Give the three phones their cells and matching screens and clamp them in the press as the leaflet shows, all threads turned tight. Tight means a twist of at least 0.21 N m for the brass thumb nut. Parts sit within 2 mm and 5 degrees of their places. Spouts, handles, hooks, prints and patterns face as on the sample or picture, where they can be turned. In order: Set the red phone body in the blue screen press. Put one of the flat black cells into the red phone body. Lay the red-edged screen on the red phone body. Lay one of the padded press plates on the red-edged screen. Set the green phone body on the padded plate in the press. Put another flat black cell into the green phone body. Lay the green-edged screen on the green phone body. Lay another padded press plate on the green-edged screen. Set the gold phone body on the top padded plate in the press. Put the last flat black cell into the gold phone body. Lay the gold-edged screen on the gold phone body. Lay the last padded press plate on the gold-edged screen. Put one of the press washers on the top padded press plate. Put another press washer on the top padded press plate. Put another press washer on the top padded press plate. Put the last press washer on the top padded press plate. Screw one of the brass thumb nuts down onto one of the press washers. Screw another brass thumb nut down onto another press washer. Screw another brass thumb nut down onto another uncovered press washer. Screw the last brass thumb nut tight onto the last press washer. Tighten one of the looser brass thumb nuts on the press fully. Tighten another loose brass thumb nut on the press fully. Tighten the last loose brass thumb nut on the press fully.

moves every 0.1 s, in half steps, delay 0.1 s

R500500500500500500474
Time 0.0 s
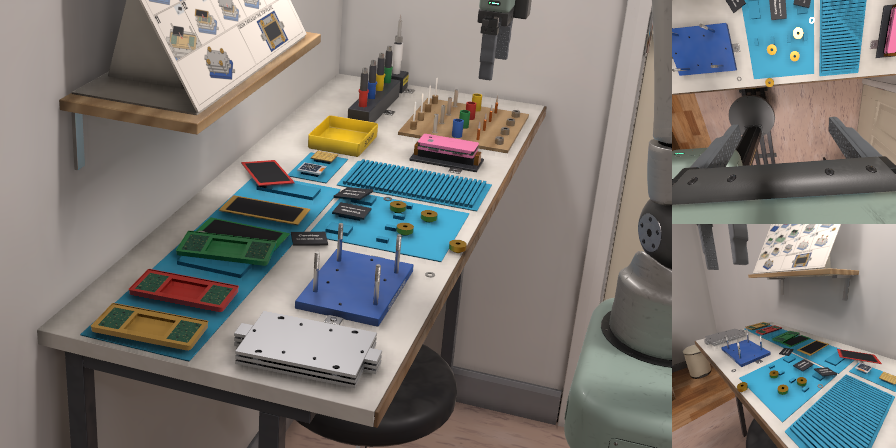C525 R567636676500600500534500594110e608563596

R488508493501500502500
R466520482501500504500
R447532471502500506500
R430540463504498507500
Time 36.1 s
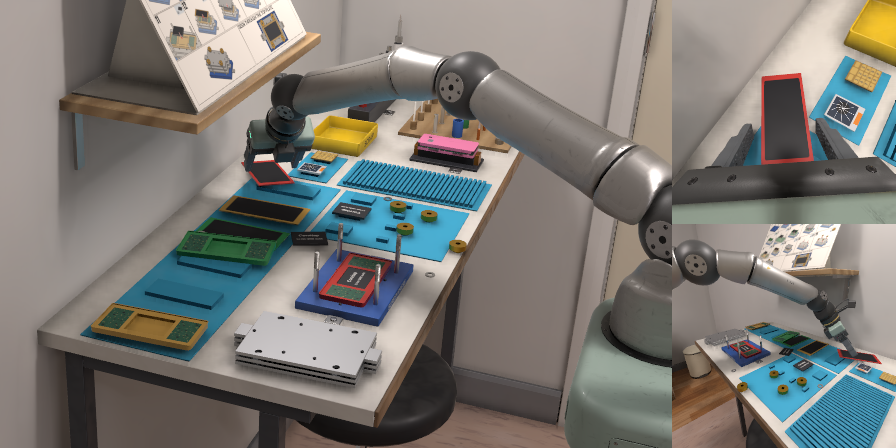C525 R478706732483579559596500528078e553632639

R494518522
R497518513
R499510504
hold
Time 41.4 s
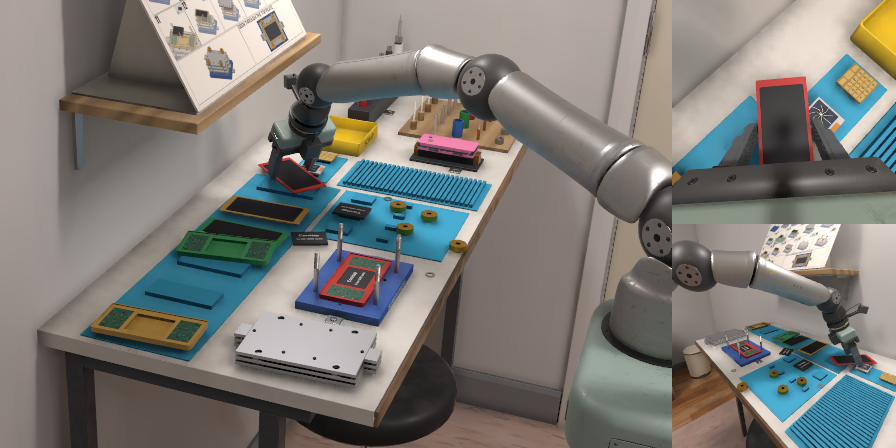C525 R487709733481588544587494550067e562635647

R500500500500502500494
hold
hold
hold
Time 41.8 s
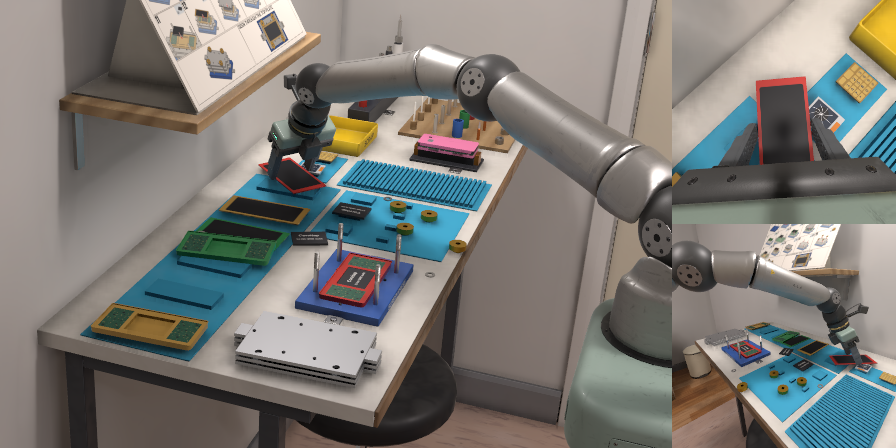C525 R487709733481588544587494549067e562635647

R515482494
R536464486
R558454470500502500500
R568460451498506501500e553386482
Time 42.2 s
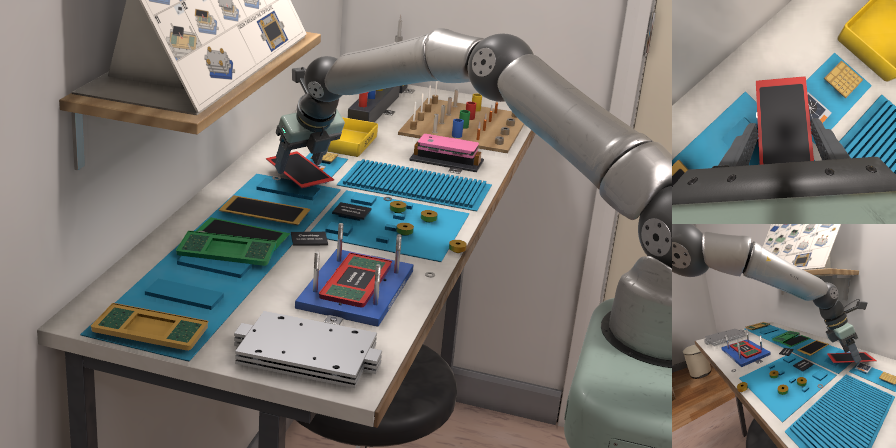C525 R492704731481588544587494549067e565627647

R558466429498514501500e535392462
R538472409498520501500e507406442
R523476399498524499500e492418430
R518476398498526501500e485430427
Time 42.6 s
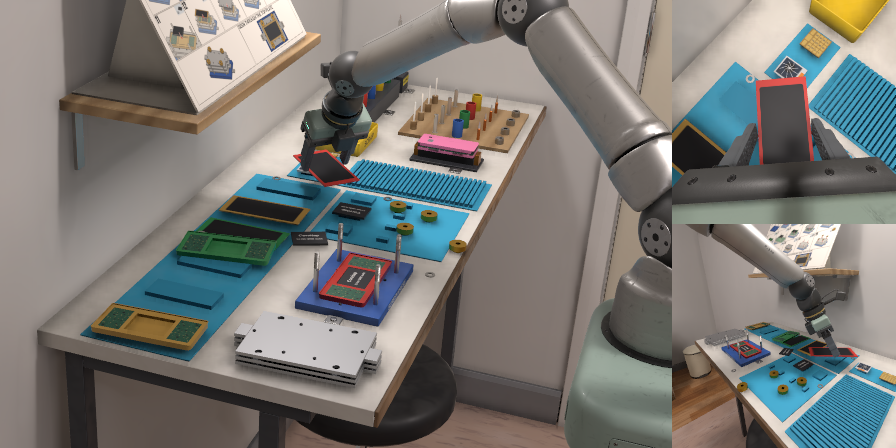C525 R503697714485588546592496538067e573603638

R515476399498528501500e487438427
R514476397498528501500
R514478397498526501500
R514478397500526500500
